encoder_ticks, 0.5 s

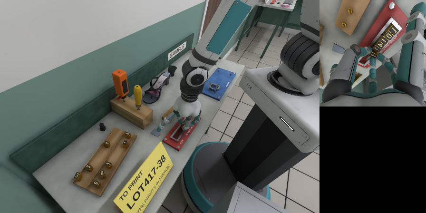R joints 9 23 137 0 20 -124, 403 -53 851, 0 0 -100, -42 91 0, 17, tips 0 -17 147, 106 -34 135, 11 14 147, -9 12 147, -104 -34 136. Torso joints 694. Base. Camera 619 338 1379, -19 -68 -71, -97 23 4
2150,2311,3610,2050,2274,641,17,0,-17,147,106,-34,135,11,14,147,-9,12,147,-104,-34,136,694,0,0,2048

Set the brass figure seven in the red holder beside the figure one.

2151,2330,3608,2050,2256,640,3,0,-14,145,108,-35,133,9,10,145,-8,11,146,-104,-34,136,694,0,0,2048
